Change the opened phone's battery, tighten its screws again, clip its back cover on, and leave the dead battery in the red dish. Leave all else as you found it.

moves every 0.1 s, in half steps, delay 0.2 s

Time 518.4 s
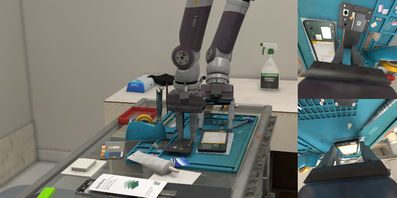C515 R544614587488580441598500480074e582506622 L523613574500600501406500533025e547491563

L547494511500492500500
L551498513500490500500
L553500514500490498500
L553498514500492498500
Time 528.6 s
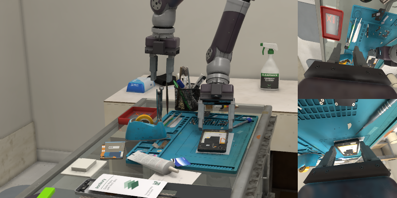C515 R544614587488580441598500480074e582506622 L507585619495600499594505467039e556493582

L502526502
L502522498
hold
L502502498
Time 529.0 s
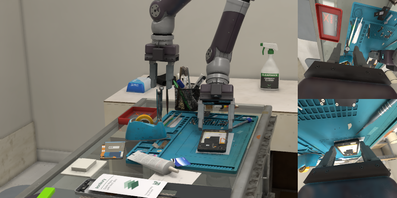C515 R544614588488580441598500480074e582506622 L507591620495600495594503467039e556499584

hold
L502498500500500500461
hold
hold
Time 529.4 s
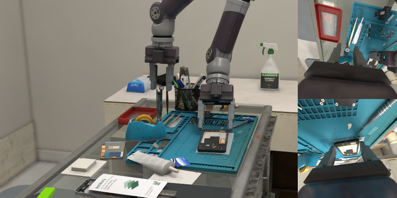C515 R544614588488580441598500480074e582506622 L507591620495600495594503467019e555500584

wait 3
L502488498
L506474499
L525462493
L544458481500494500500
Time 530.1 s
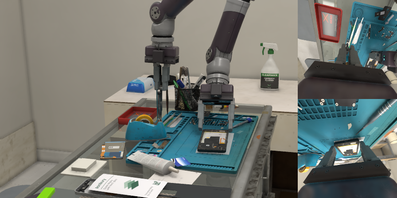C515 R544614588488580441598500480074e582506622 L507590620495600495594503467014e556498584

L551462451502472498500
L546474422504448496500
L535486401506428497500
L524492390504418496500
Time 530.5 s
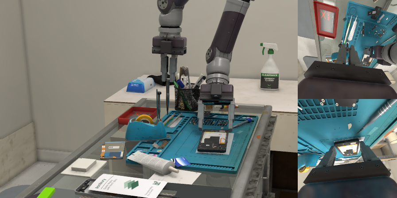C515 R544614588488580441598500480074e582506622 L515583613496600496598503479014e560482578

L522496386504416496500
L524496388502422496500
L530498390502428496500
L534500391500434498500
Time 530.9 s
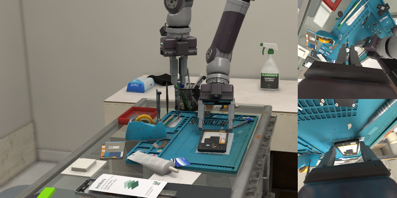C515 R544614588488580441598500480074e582506622 L520581591499600500594501535014e561472565

L537502395498440498500
L538502401498446498500
L530504423498458500500
L522508444498470500500
